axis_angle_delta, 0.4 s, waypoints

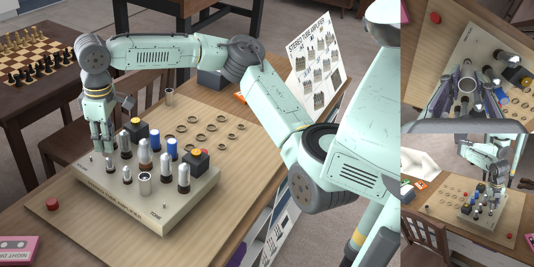R 745 103 173, 0 0 -100, 44 -90 0, 29. Base. Camera 170 595 785, 40 -67 -62, -84 -54 4

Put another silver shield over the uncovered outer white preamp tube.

position: 0.2 -0.1 -3.3; rotation: -0.09 0.55 -0.83 0.1; gripper: 2.0
base: 0.0 0.0 0.0
